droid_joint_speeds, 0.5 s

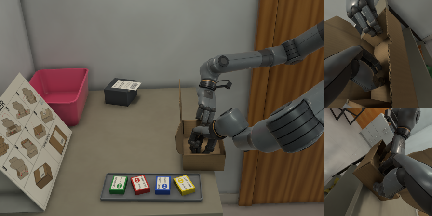R joints 31 34 -40 93 86 -62 -77, 536 -24 823, 22 26 -94, -31 93 19, 12, tips 16 38 121, 25 67 124, 6 65 124, -13 42 58. L joints 53 64 -97 112 -1 -34 62, 517 124 801, 27 16 -95, -67 74 -6, 19, tips 17 -29 123, 25 -66 125, 6 -64 125, -13 -40 67. Torso joints 673. Base. Camera 315 1142 1577, 27 -82 -50, -95 -30 -3

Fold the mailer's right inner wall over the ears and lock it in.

[-0.02, -0.04, 0.11, -0.14, 0.25, -0.07, -0.25, 1.00, 0.001, 0.010, -0.006, 0.000, -0.008, -0.004, 0.000, -0.010, -0.007, 0.000, 0.000, -0.002, -0.01, 0.01, 0.00, 0.01, -0.01, 0.00, 0.00, 0.78, 0.000, 0.000, 0.000, 0.000, 0.000, 0.000, 0.000, 0.000, 0.000, 0.000, 0.000, 0.000, 0.000, 0.000, 0.000, -0.002]
